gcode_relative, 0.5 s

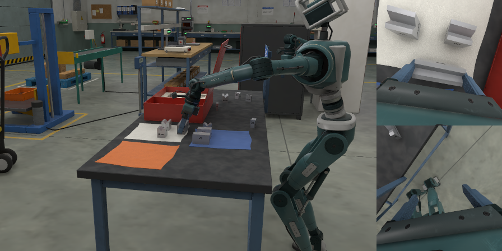R 240 -332 180, -1 0 -100, -33 -94 0, 110. L 561 480 23, 31 7 -95, 25 -97 1, 100. Base. Camera -131 1938 503, 40 -87 -28, -91 -42 1

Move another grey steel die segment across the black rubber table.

T2 G91 G1 X0.1 Y-0.3 Z-3.1 A-0.1 B0.2 C0.0 S110.0
